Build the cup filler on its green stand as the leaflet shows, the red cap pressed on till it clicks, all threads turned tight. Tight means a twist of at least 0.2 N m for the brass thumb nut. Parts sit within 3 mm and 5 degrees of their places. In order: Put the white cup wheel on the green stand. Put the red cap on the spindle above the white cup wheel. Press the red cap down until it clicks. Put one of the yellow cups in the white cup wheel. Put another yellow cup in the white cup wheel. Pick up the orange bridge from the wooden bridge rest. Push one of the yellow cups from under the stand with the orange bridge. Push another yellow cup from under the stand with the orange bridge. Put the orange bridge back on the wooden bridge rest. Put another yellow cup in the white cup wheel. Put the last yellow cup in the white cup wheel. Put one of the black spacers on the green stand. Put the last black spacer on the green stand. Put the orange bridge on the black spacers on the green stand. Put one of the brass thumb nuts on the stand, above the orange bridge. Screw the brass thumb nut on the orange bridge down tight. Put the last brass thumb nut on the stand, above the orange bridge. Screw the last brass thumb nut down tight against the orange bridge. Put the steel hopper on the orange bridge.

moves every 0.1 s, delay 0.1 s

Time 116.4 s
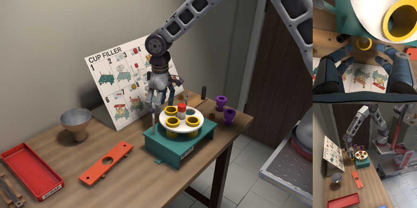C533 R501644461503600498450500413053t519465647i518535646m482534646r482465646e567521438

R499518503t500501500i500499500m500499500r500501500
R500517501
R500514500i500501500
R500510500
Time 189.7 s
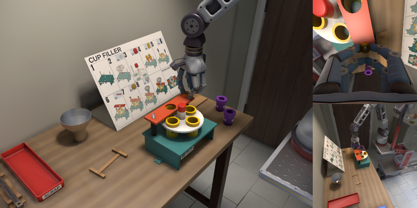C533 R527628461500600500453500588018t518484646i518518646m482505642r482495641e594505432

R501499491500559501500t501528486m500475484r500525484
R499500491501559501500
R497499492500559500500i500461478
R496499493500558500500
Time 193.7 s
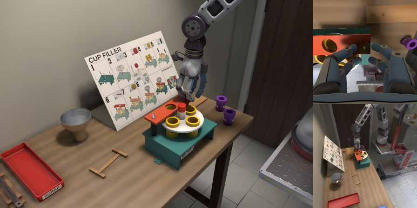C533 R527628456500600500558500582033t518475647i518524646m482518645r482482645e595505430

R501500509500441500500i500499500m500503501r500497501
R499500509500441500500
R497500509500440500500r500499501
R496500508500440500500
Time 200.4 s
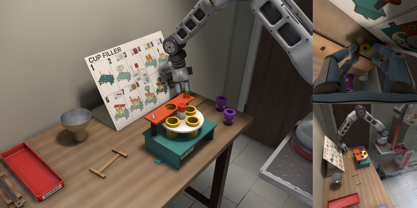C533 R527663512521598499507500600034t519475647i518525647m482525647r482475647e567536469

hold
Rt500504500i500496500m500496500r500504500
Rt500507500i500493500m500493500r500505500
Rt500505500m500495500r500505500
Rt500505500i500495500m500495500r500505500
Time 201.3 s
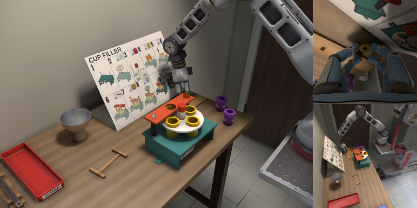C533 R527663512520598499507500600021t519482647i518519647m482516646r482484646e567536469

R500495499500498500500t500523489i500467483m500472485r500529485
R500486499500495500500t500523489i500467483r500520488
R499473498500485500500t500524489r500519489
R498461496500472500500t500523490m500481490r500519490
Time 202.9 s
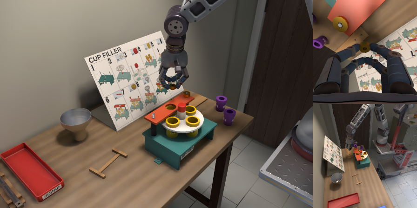C533 R509624471495598521402500478018t519483646i518517646m482505642r482494642e585509433

R479490451500460500500
R478490451500460500500
R478490451499460499500
R478490452499459499500
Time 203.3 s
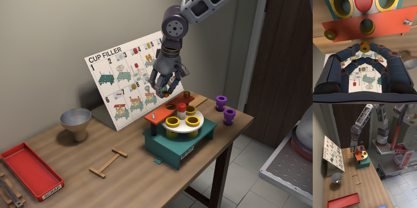C533 R500620450485598515430500429018t519483646i518517646m482505642r482494642e587507426

R479490453499459500500
R480491453499460500500
R483496462500466500500
R489506477500476500500
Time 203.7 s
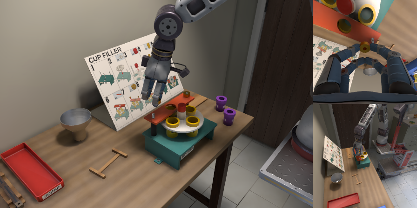C533 R492616430480598504480500402018t519483646i518517646m482505642r482494642e586507421

R495510490499487500500
R499506496499495500500i500476490m500489495r500511495
R500501499
hold
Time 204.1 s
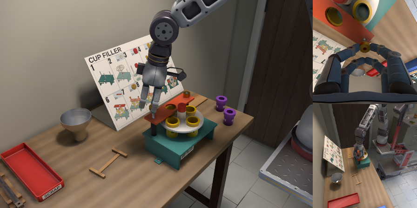C533 R490619425480598500497500400018t519483646i518517646m482505642r482494642e583508420

hold
hold
R501503501t500515494i500477490m500490495r500510495
R501507501
R501509501m500491495
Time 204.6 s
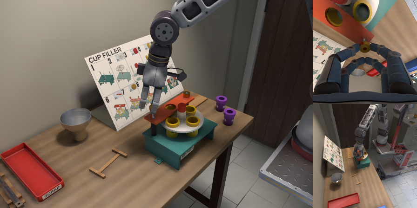C533 R490620426480598500496500400018t519483646i518518646m482505642r482494642e583508420

R500509500
R500511500
R500512500500502500500
R500508502500511500500
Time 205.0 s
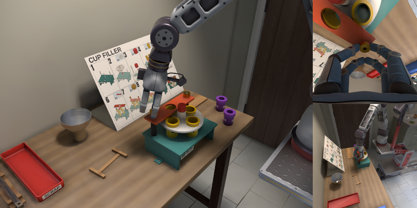C533 R490624426480598500496500400018t519483646i518517646m482505642r482494642e581509420

R500503503500523500500
R501500503500535500500
R502500504500543500500
R502500504501548501500
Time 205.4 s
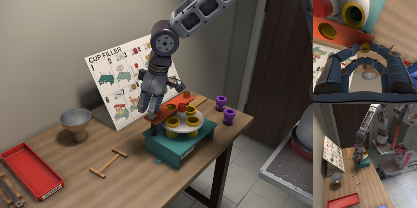C533 R491625427481598508460500408018t519483646i518517646m482505642r482494642e580510419

R503500504501551501500
R504501503500553500500
R505501503500557500500i500479491r500509496
R505500502500559500500
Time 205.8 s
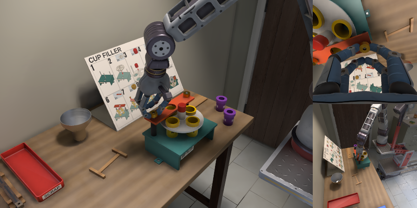C533 R493625429491598519409500458018t519483647i518517646m482505642r482494642e577511417

R505500500500560501500
R505501499500560501500
R505501498500561500500
R504500497500561500500
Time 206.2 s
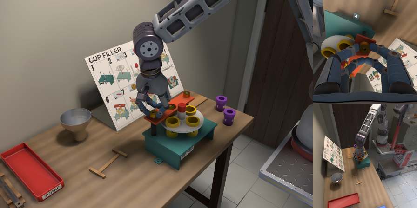C533 R496625429508598519409500541018t518482647i518516646m482505642r482494642e572514417

R503500496500561501500
R502501495500561501500
R501501494500561500500
R499500494500560500500
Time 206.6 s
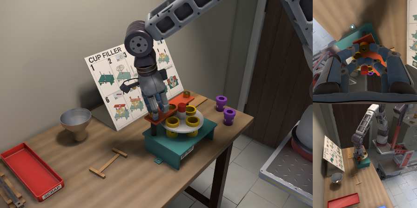C533 R498625427520598506472500596018t518482647i518516646m482505642r482494642e568517419

R498500495500560501500
R497501495500561501500
R496501495500561500500
R494500496500561500500
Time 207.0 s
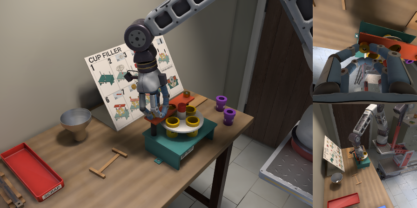C533 R498625424518598489554500584018t518482647i518516646m482505642r482494642e568517422

R494500497500561501500
R494500499500553501500
R496500500500532500500
R498500501500512500500
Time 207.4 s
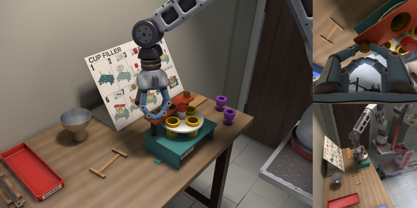C533 R495625422505598480598499522018t518483647i518517646m482505642r482494642e572515424

hold
Ri499480492m500492496r500508496
Rt500510496i499487495m500495497r500506497
R500500500500498500500t500502499i500497499m500499499r500501499
R500500499500495500500t500499500i500501500m500501500r500499500
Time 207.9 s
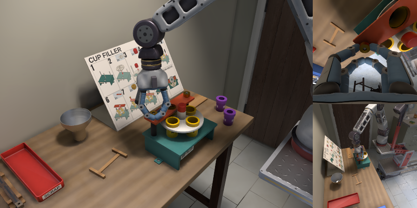C533 R495625422504598480598499518019t518483647i518518647m482506642r482494642e572515424

R501501500500490501500
R502501501501481501500t500499500r500499500
R504500502502464501500t500499500i500500499m500501500r500499500
R505500502502449501500t500496500i500503500m500503500r500497500
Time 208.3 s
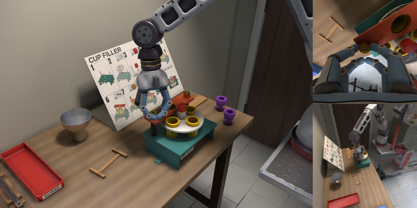C533 R496626422508598482593500537023t518481647i518519647m482507643r482492643e572515424

R506500504502442501500t500494500i500505500m500511502r500490502
R505501506501441501500i500505500m500512503r500488503
R503500507501441502500t500499500i500502500m500511503r500489503
R502501508500441502500m500507502r500493502
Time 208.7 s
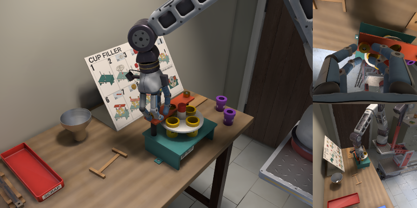C533 R498626424515599494536500593033t518475647i518524647m482517645r482483645e570516422

R501500507500441503500m500504501r500496501
R499501507499441503500m500503501
R497500507499441502500
R495500507499441502500
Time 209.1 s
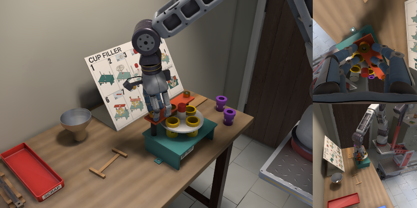C533 R498626428511599506454500589032t518476647i518524647m482523646r482478646e571515420

R494500506498441502500r500499500
R494500505498441501500
R492501503498441500500
R492500501497441500500
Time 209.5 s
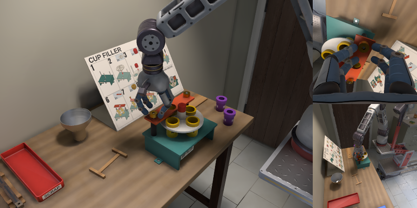C533 R495626430502600509403500524032t518476647i518524647m482523647r482477646e574514420

R491501499497441499500
R492500498497441499500
R492501495498440498500
R494500495498440498500
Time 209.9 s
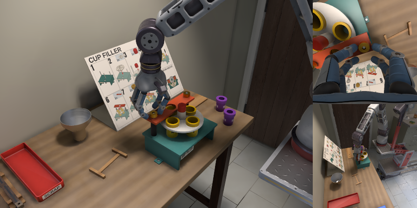C533 R491626430497600504417500444032t518476647i518524647m482523647r482477646e573514421

R495501493498441498500
R496500492499441498500
R498500491500441497500
R499500492500448497500
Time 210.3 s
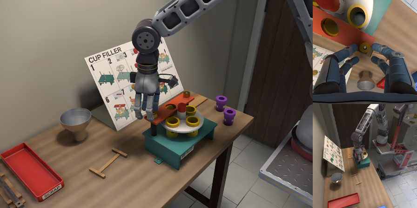C533 R489626426498600500488500401032t518476647i518524647m482523647r482477646e572515421

R500500495500469498500
R500501498500489500500
hold
R500500500500500500500
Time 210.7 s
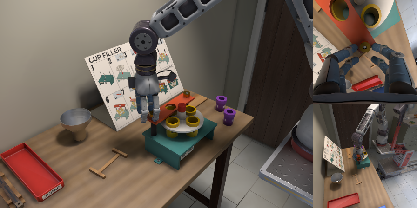C533 R490626425500600500526500403032t518476647i518524647m482523647r482477646e571515420

Rt500503500i500498500m500497500r500502500
R500500501500502500500t500506500i500495500m500495500r500504500
R500500501500504500500i500495500m500495500
R500500501500507500500t500505500i500495500m500495500r500504500
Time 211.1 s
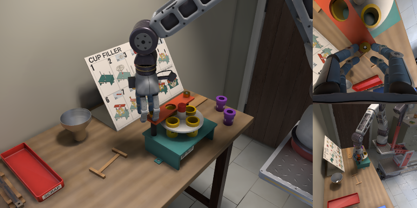C533 R490626425500600500524500403025t518480647i518521647m482520647r482479646e571515420

R500500502500512500500i500499500m500496500r500504500
R500500504500520500500t500502499i500497499m500498499r500501500
R500500505500529500500t500511496i500484494m500486494r500513495
R501500506500542500500t500518492i500472487m500476488r500524489
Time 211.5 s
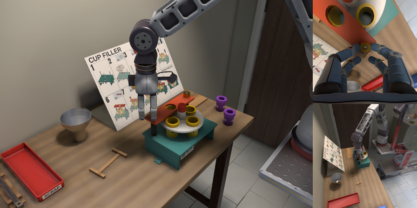C533 R490626426500600500502500400021t518483647i518520647m482516646r482483646e571515420

R502500507500551500500t500519492i500471487m500477489r500523489
R504500508500556501500i500473488m500487494r500513494
R505500507500557501500t501516494i500477491m500491497r500509497
R506500506500557500500t501514495i500480493m500494498r500506498
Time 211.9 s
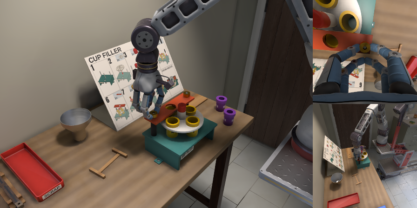C533 R491627429500600500435500424018t518484646i518518646m482504642r482493642e571515421

R507500504500557500500t500513496i500483494m500496499r500504499
R508500502500557500500t500511496i500486495m500498499r500502499
R508500501500557501500t500509496i500489496m500501500r500499500
R508501499500557501500t500507497i500492497m500503501r500497501
